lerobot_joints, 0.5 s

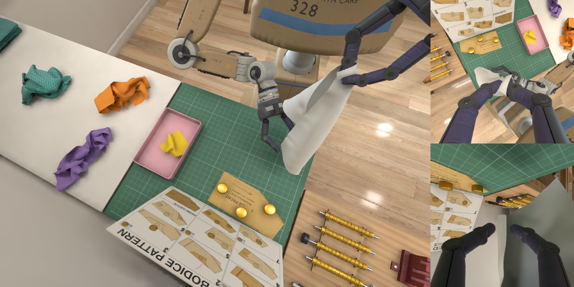R joints 49 28 -99 121 43 -58 -54, 432 -31 910, 79 46 -41, -51 86 0, 20, tips 0 -18 146, 0 19 147. L joints 156 -2 -133 74 -17 63 -99, 421 -7 1244, 18 -37 -91, -57 -80 21, 0, tips 0 6 146, 0 -5 148. Torso joints 485. Base. Camera 674 -141 1522, -32 -15 -94, -24 97 -7
{"right_j1.pos": 49.0, "right_j2.pos": 28.3, "right_j3.pos": -99.5, "right_j4.pos": 120.6, "right_j5.pos": 43.3, "right_j6.pos": -58.0, "right_j7.pos": -53.9, "right_grip.pos": 16, "right_thumb_x.pos": 0.0, "right_thumb_y.pos": -18.3, "right_thumb_z.pos": 146.1, "right_index_x.pos": 0.0, "right_index_y.pos": 18.6, "right_index_z.pos": 146.6, "left_j1.pos": 156.3, "left_j2.pos": -1.9, "left_j3.pos": -133.2, "left_j4.pos": 73.9, "left_j5.pos": -17.4, "left_j6.pos": 62.7, "left_j7.pos": -99.4, "left_grip.pos": 0, "left_thumb_x.pos": 0.0, "left_thumb_y.pos": 5.7, "left_thumb_z.pos": 145.6, "left_index_x.pos": 0.0, "left_index_y.pos": -4.9, "left_index_z.pos": 147.9, "t1.pos": 484.8, "forward.pos": 0.0, "left.pos": 0.0, "turn_left.pos": 0.0}

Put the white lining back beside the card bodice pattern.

{"right_j1.pos": 49.0, "right_j2.pos": 28.3, "right_j3.pos": -99.5, "right_j4.pos": 120.6, "right_j5.pos": 43.3, "right_j6.pos": -58.0, "right_j7.pos": -53.9, "right_grip.pos": 2, "right_thumb_x.pos": 0.0, "right_thumb_y.pos": -8.6, "right_thumb_z.pos": 146.1, "right_index_x.pos": 0.0, "right_index_y.pos": 9.5, "right_index_z.pos": 146.6, "left_j1.pos": 156.3, "left_j2.pos": -1.9, "left_j3.pos": -133.2, "left_j4.pos": 73.9, "left_j5.pos": -17.3, "left_j6.pos": 62.7, "left_j7.pos": -99.4, "left_grip.pos": 0, "left_thumb_x.pos": 0.0, "left_thumb_y.pos": -19.2, "left_thumb_z.pos": 130.0, "left_index_x.pos": 0.0, "left_index_y.pos": 34.2, "left_index_z.pos": 119.3, "t1.pos": 484.8, "forward.pos": 0.0, "left.pos": 0.0, "turn_left.pos": 0.0}
